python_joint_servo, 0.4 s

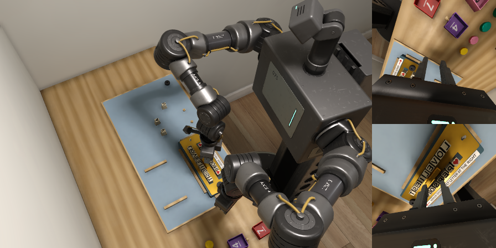R joints 106 -2 -108 117 -67 6 59, 383 -5 902, 1 1 -100, -52 -85 -1, 31. L joints 117 31 -117 134 -65 8 128, 398 211 946, 0 0 -100, 88 47 0, 31. Torso joints 694. Base. Camera 655 539 2061, -18 -51 -84, -94 34 -1
right.servo_j([1.851, -0.034, -1.877, 2.035, -1.165, 0.106, 1.024])
right.gripper.move(0.031)
left.servo_j([2.046, 0.534, -2.040, 2.345, -1.140, 0.147, 2.239])
left.gripper.move(0.031)
torso.move(0.694)
base.move(0.000, 0.000, 0.000)

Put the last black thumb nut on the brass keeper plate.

right.servo_j([1.879, 0.264, -1.956, 2.257, -1.152, 0.042, 0.561])
left.servo_j([1.926, 0.264, -2.001, 2.291, -1.093, 0.051, 2.740])
